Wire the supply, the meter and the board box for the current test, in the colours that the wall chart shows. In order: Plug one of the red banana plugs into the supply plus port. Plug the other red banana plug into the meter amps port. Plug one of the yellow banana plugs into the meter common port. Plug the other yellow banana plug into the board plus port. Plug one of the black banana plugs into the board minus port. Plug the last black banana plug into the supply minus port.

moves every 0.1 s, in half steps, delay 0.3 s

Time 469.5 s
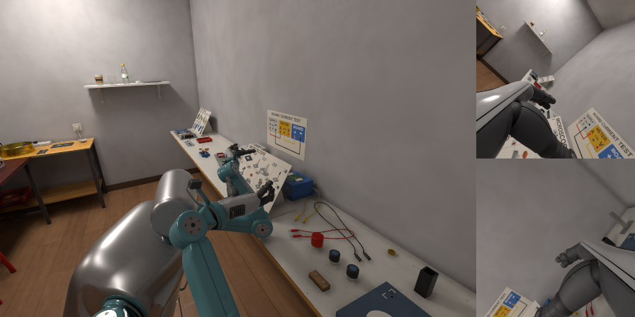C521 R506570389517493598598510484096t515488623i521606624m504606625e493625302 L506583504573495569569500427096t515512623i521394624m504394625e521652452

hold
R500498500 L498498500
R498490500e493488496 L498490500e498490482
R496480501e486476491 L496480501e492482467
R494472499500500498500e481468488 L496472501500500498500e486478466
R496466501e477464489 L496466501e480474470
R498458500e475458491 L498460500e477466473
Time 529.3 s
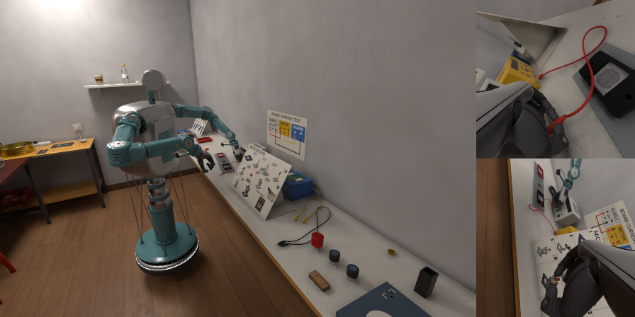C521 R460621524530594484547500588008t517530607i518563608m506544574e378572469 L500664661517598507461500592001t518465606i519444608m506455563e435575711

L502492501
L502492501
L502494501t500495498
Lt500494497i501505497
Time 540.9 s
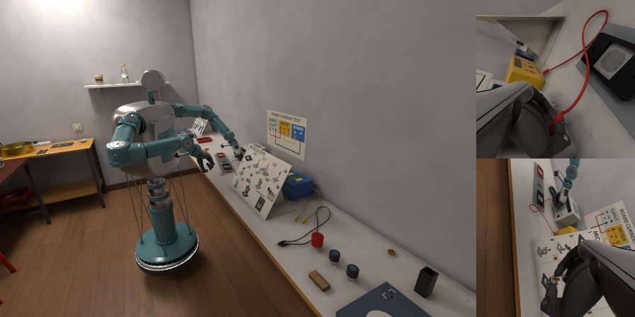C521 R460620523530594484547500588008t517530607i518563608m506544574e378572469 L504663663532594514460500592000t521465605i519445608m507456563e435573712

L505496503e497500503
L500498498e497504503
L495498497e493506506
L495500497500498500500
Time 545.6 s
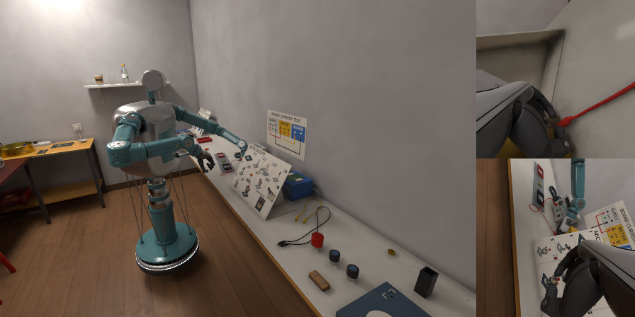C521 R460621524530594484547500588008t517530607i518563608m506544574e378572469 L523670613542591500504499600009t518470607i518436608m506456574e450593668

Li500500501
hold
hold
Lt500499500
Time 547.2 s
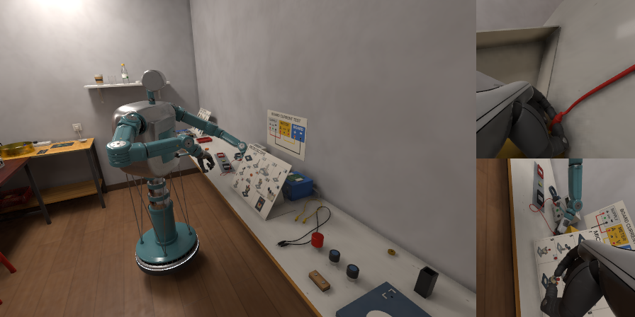C521 R460621524530594484547500588008t517530607i518563608m506544574e378572469 L523672612542591500504499600002t518466605i518441607m506456572e449596664

Li501504499m500500497
L499502502t500496498i501506498m500500497
L496494501t500494497i501508497m501500497
L493484497500500500500t500493497m501500497e506484523
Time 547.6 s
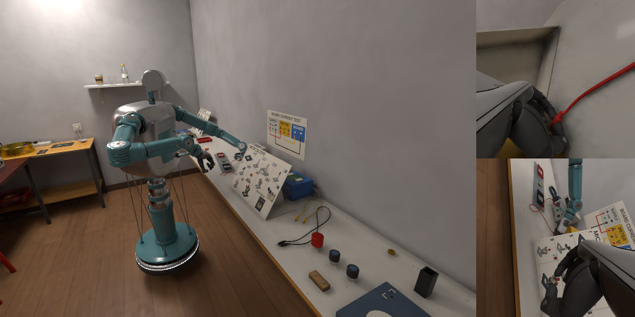C521 R460621524530594484547500588008t517530607i518563608m506544574e378572469 L523672612543591500504499600001t518465605i519442607m506456569e449596664

L490470494e510474533
L488458493498498500500t500496499i501505498m500499498e511466538
L489446486499492504500t500497499i501504498
L493440481498482509500
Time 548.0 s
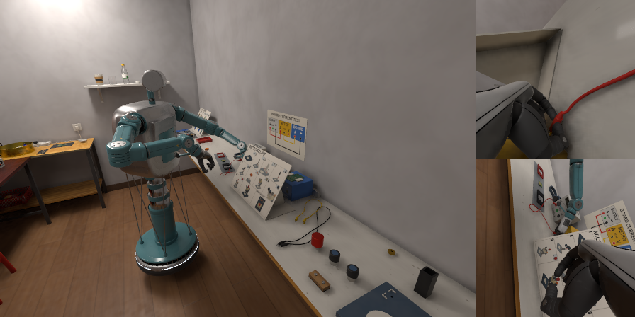C521 R460621524530594484547500588008t517530607i518563608m506544574e378572469 L522670612542591500503499600001t518465606i519443608m507456564e449595667

L499442480497474513500t500496499i501505497
L506450480495470515500t501495498i501506496
L509454477496468517500t501494498i501507496
L509454477496468517500i501506497
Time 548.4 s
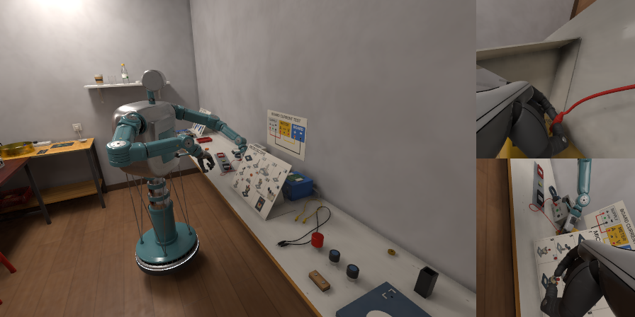C521 R460621524530594484547500588008t517530607i518563608m506544574e378572469 L520659609539592502495500600001t518465606i519443608m507455563e452585673

L509454479495470515500t500497499i501504498e514454480
L508460480495472514500
L507468486496478511500
R500500500 L504478491497484507500i500504497
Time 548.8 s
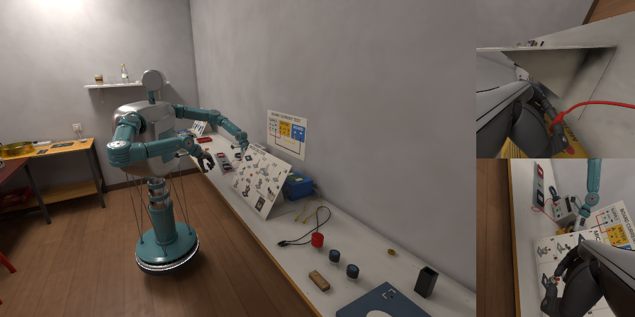C521 R460621524530594484547500588008t517530607i518563608m506544574e378572469 L521649605527596507472501596001t518465606i519443608m507455563e455576671

L501490496
hold
hold
L500502502
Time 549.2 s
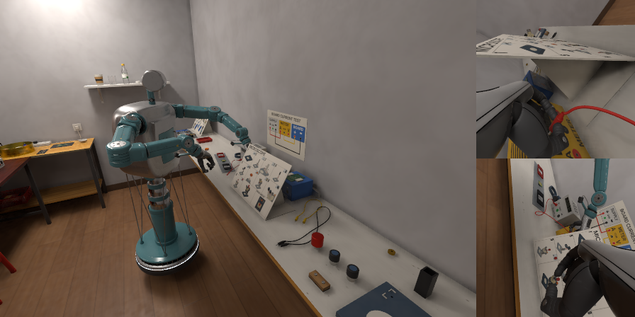C521 R460621524530594484547500588008t517530607i518563608m506544574e378572469 L522643602519598508459501591001t518465606i519443608m507455563e457569668

L497514515
L495532530
L495556532500496502500
L497570523500494502500
L499566513502494500500
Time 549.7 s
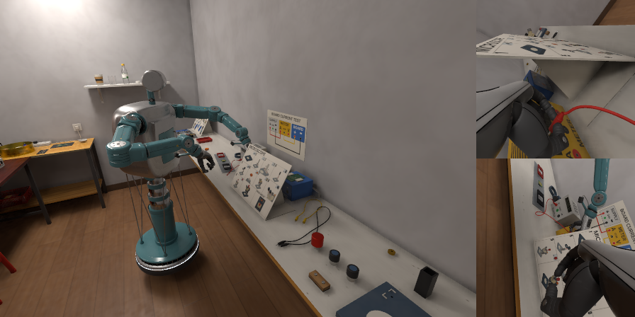C521 R460621523530594484547500588008t517530607i518563608m506544574e378572469 L522644603519598508458501591001t518465606i518442608m507455563e457570668

L501550504502494500500
L502528500
hold
L500500500
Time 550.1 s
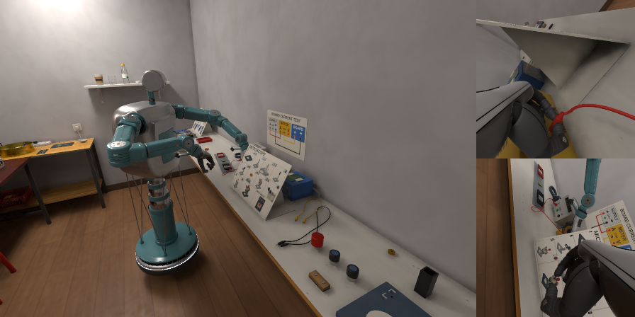C521 R460621524530594484547500588008t517530607i518563608m506544574e378572469 L521657608518598509455500590001t518465606i518442608m507455563e456577669

hold
hold
L502500501
L507502503500502498500
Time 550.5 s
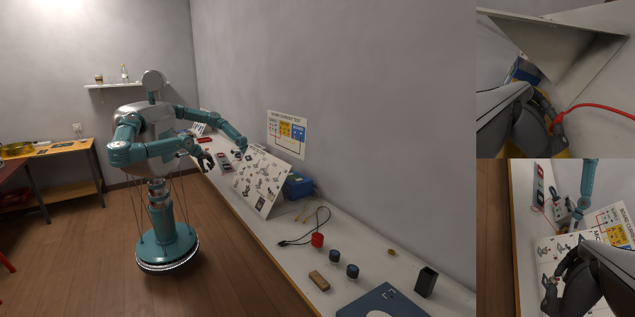C521 R460621524530594484547500588008t517530607i518563608m506544574e378572469 L521660608518598510454499589001t518465606i518442608m507455563e455580667

L507504503
L506504501
L508502500
L508504498
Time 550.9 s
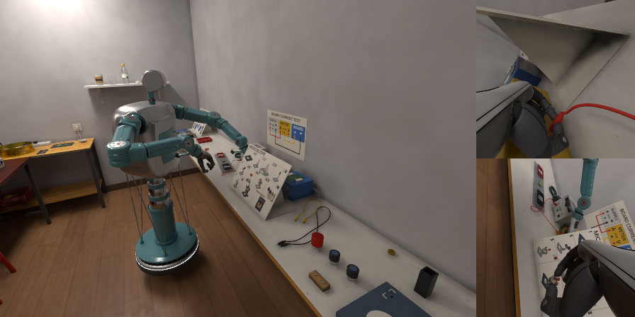C521 R460621524530594484547500588008t517530607i518563608m506544574e378572469 L522660609519598510454500589001t518465606i518442608m507455563e455580667

L506502499
L504502501
L505500503
L505500503
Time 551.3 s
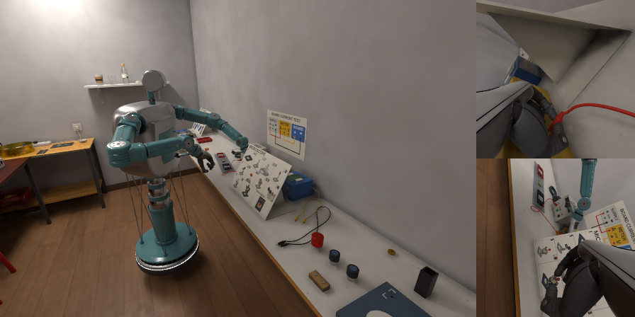C521 R460621524530594484547500588008t517530607i518563608m506544574e378572469 L524661609519598510455500589001t518465606i518442608m507455563e455582666

L504502501
L503506503t499497499i501505497
L503506503t499496499i501506497
L505506503t499495498i501507496
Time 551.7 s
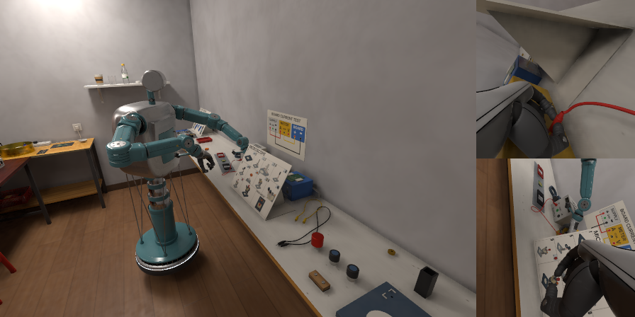C521 R460621524530594484547500588008t517530607i518563608m506544574e378572469 L524661609519598510455500589001t518465606i518443607m507455563e455583665

Lt499494497
Lt499493497i501508496
Li502508495
Lt499493497
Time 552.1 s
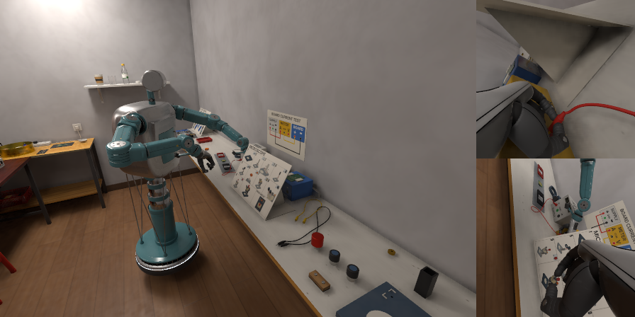C521 R460621524530594484547500588008t517530607i518563608m506544574e378572469 L524662609519598509455500589001t518465606i519443607m507455563e454584664

hold
hold
L505500503505502488500
L507498504511504479500e509468502
L507496504512504474500
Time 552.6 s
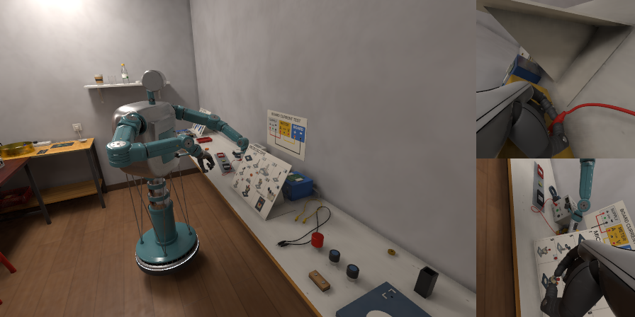C521 R460621524530594484547500588008t517530607i518563608m506544574e378572469 L525662609519598509455500589001t518465606i519443607m507455563e454584664

L505496505512504474500e507474503
L502498501508504484500
L505500503501502496500
hold
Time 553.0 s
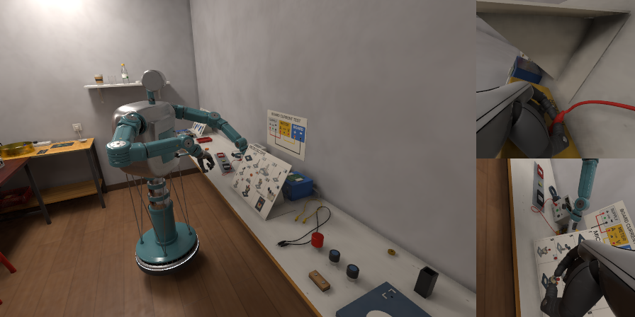C521 R460621524530594484547500588008t517530607i518563608m506544574e378572469 L526662609531594515457500590001t519465606i520443607m507455563e456579664

hold
hold
Lt499490496i501510495
Lt500485492i502514491
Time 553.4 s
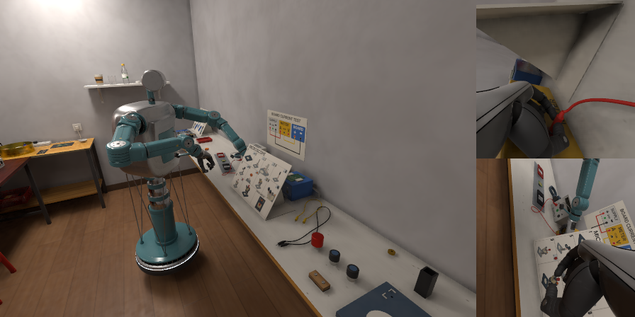C521 R460621524530594484547500588008t517530607i518563608m506544574e378572469 L526662609537591517458500591001t519465606i520443607m507455563e456578664

L508498506t501483490i503516489
L512498509t500482490i503517489
L515498511e497510503
L516496515e497512507
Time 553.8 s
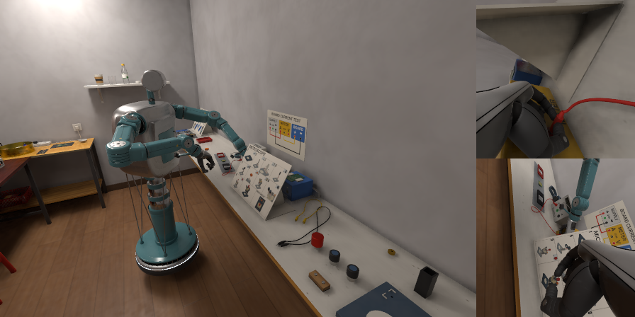C521 R460621524530594484547500588008t517530607i518563608m506544574e378572469 L526662609537591517459500591001t519465606i519443607m507455563e456578664

L516494515i503516489
L516494517
L516494517t500482489i503516490
hold
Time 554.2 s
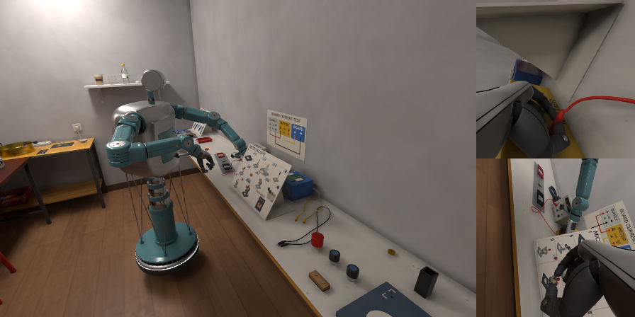C521 R460621523530594484547500588008t517530607i518563608m506544574e378572469 L526662609536592516459500591000t520465606i519444607m507455563e455580664

L513496511
L514500509
L514500509500498500500
hold
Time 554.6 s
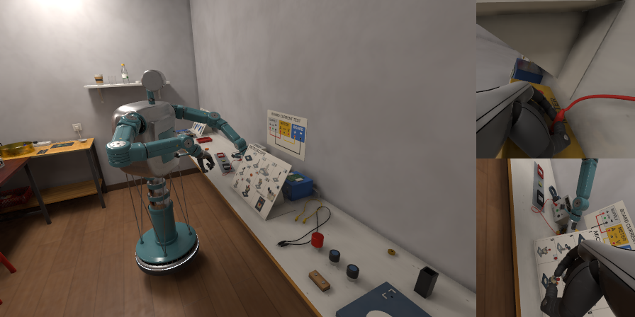C521 R460621523530594484547500588008t517530607i518563608m506544574e378572469 L527662610537592516459500591000t521464606i519444608m507455563e455580665

L514498507
L514496509
L514494509
L512494509
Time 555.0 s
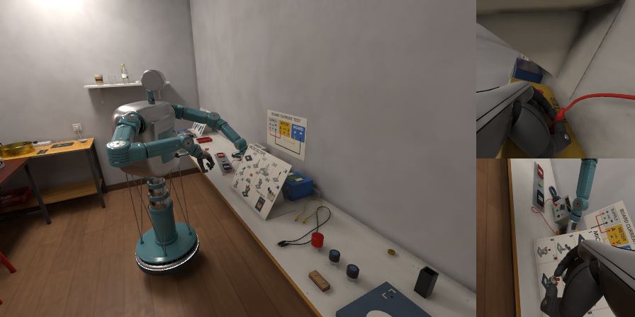C521 R460620524530594484547500588008t517530607i518563608m506544574e378572469 L528663610536592516459500591000t522464605i519444608m507455563e455580664

L510496506
L505498503
L500498500
L498498499
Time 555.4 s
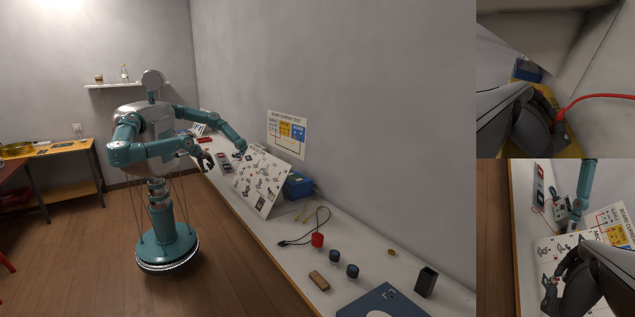C521 R460621523530594484547500588008t517530607i518563608m506544574e378572469 L528662610536592516459500591000t522464605i519444608m507455563e455580664

hold
L500498498
hold
hold
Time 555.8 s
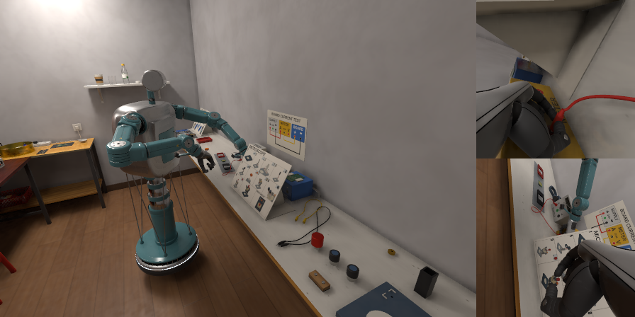C521 R460621524530594484547500588008t517530607i518563608m506544574e378572469 L527662610537592517459500591000t521464605i518444608m507455563e455580665

Lt500487493i503513492
L500500500t500495498i501505498
L500500498499500502500t500501500i500499500
L497500497497500505500t500501500
L495502495497498507500t500502500i500498500
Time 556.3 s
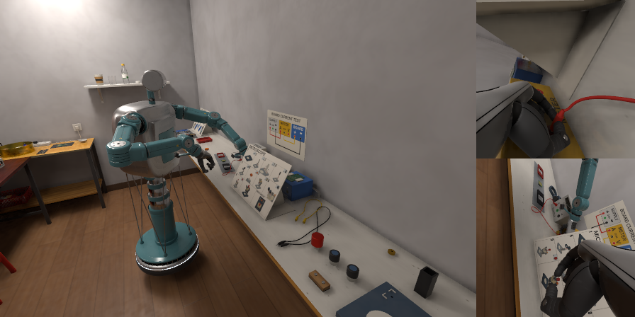C521 R460621524530594484547500588008t517530607i518563608m506544574e378572469 L527662610536592517458500591000t520464606i518444608m507455563e455579665

L495502495497498507500t500502500i500498500
L497502495t500503499i499497499
Lt500503499
hold
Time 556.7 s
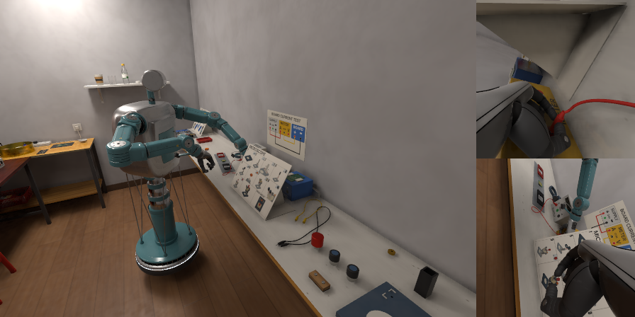C521 R460621524530594484547500588008t517530607i518563608m506544574e378572469 L526662610533593515458500591003t520467606i518442609m507455563e455580665

Lt501501500
hold
Lt498496501i501505500m499501511
hold
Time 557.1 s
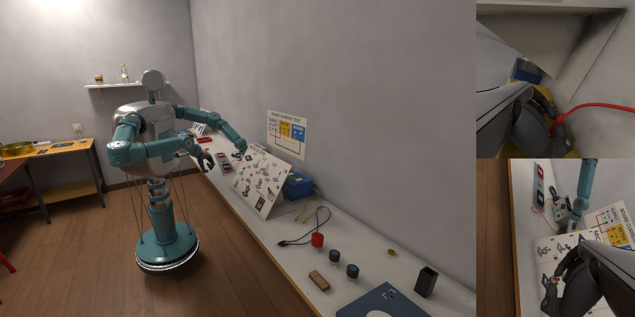C521 R460621524530594484547500588008t517530607i518563608m506544574e378572469 L526663609532593515458500591008t520470605i518439608m507455563e455580665

Lt497499501m500501509
Lt498502500i500505500
Li500505500
Li500503500
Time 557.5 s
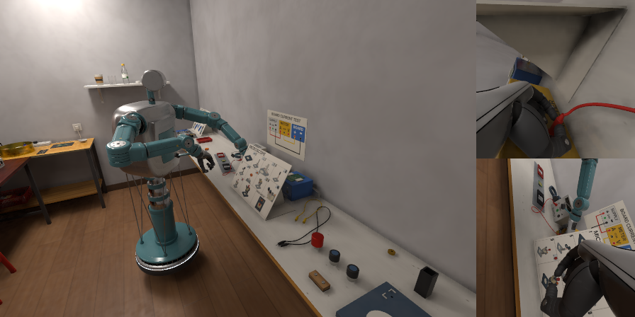C521 R460621524530594484547500588008t517530607i518563608m506544574e378572469 L526663609532593515458500591003t519468607i519443608m506456572e455580665

Lt501491497i501504497m500500499
Lt501484493i502510492m500500497
Lt502479490i503514489
Lt502482491i503515489m500500497
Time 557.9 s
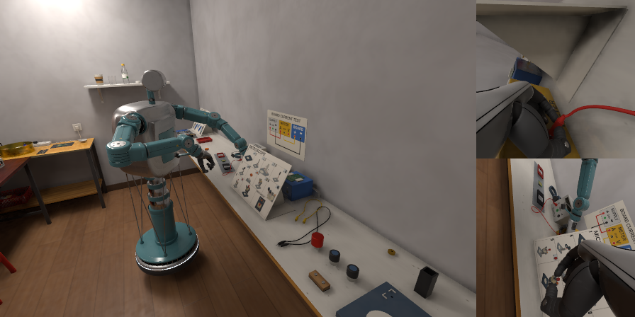C521 R460621524530594484547500588008t517530607i518563608m506544574e378572469 L526663609532593515458500591004t518470607i519446608m507457574e455580665

Lt502482490i502517488m500500497
Lm500500497
Lm500500497
Lm500500497
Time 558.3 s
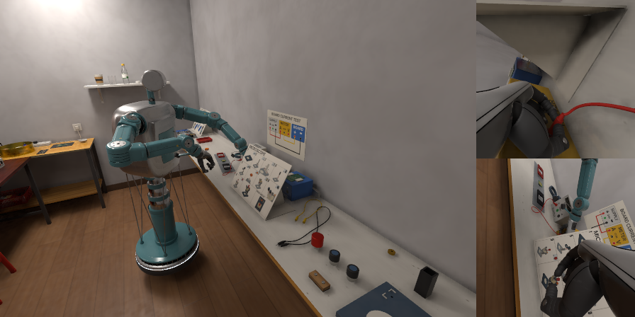C521 R460621524530594484547500588008t517530607i518563608m506544574e378572469 L526663610532593515458500591000t518466606i519446608m507457570e455580665

L502500501
L505500505m500500497
L508498506
L512498509
L513496511m500499498
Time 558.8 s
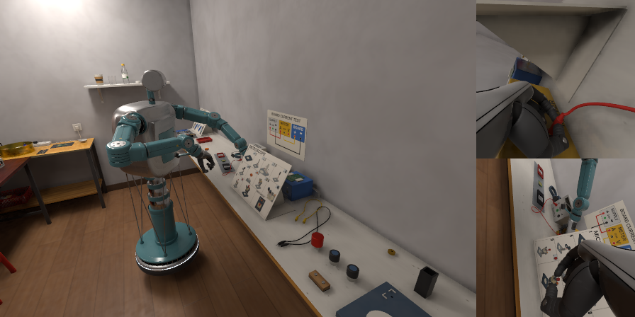C521 R460621524530594484547500588008t517530607i518563608m506544574e378572469 L526663610532594515458500591000t518466606i519446608m507457566e455580665

L513494513
L515494513
L515494513
L515496513
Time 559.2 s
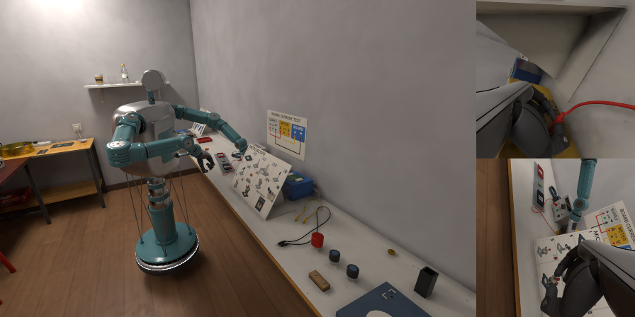C521 R460621523530594484547500588008t517530607i518563608m506544574e378572469 L526663610532594515458500591000t519466606i519446608m507456564e455581665

L515500513
L515500511
L515500511
L517500510
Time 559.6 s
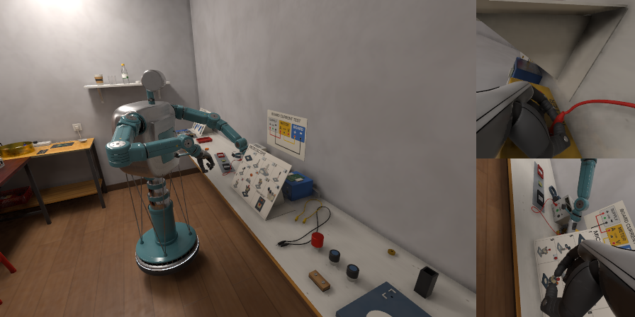C521 R460621523530594484547500588008t517530607i518563608m506544574e378572469 L527662610532594515458500591000t520466606i519446608m507456563e455582664

L517498510
L515496511
L515494513
L512494509
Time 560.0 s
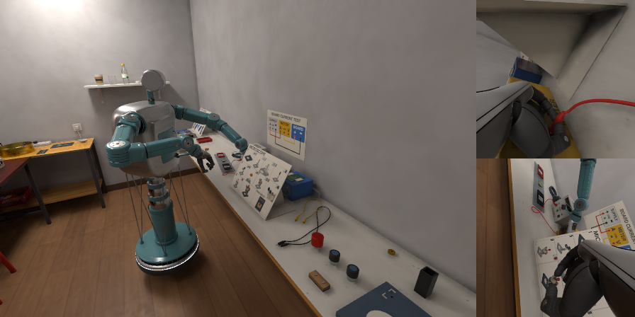C521 R460620524530594484547500588008t517530607i518563608m506544574e378572469 L527663610532594515458500591000t520466606i519446608m507456563e455582664

L506496507
L500498502
L498500500
L498500499e504488499
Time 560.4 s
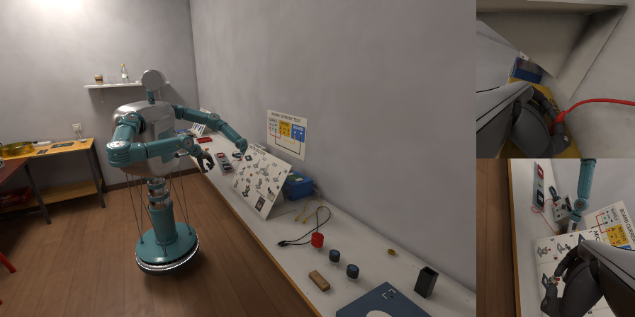C521 R460621523530594484547500588008t517530607i518563608m506544574e378572469 L527663610532594515459500591000t521466606i519446608m507456563e455582664

Le503490497
hold
hold
hold
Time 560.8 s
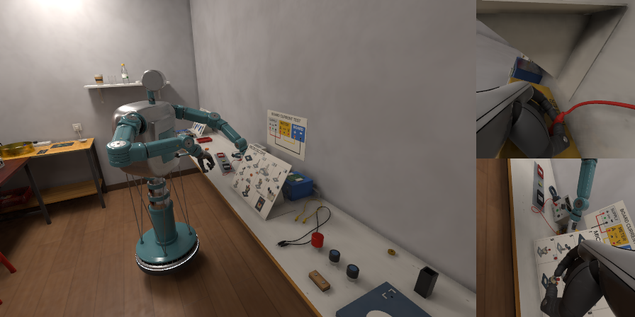C521 R460621524530594484547500588008t517530607i518563608m506544574e378572469 L527663610532593515458500591000t519466606i519446608m507456563e455580665

hold
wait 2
L500500498
hold
hold
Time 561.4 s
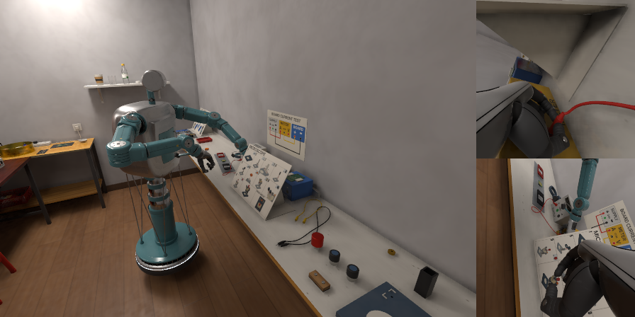C521 R460621524530594484547500588008t517530607i518563608m506544574e378572469 L526663610532593515458500591000t519466606i519446608m507456563e455580664

Lt501486493i502514491
Lt501495498i501505498
Lt500501500i500499500
Lt500501500
L499502496t500502500i500498499
Lt500502499i500498499
Lt500505501i499496500
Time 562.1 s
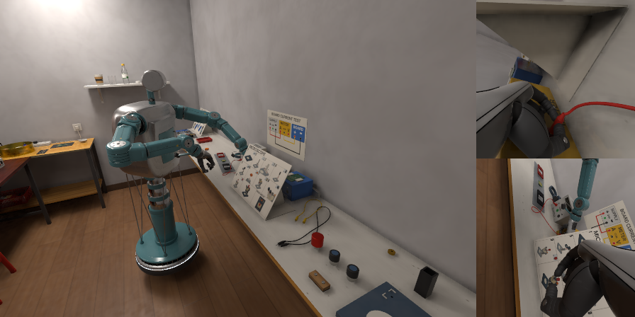C521 R460621524530594484547500588008t517530607i518563608m506544574e378572469 L526662610532594515458500591002t519467607i519444609m507456563e455580664

Lt500504500
Lt500503499
L500500500
Lt500500499
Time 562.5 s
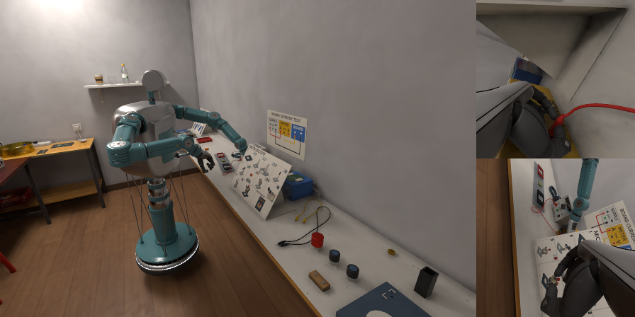C521 R460621524530594484547500588008t517530607i518563608m506544574e378572469 L526663609532594515458500591007t518471607i519441608m507456563e455579664

Lt500498500i500498499m500501504
Lt499496501i500506499m500501512
L500500502t499496501i500506500
Lt499501500
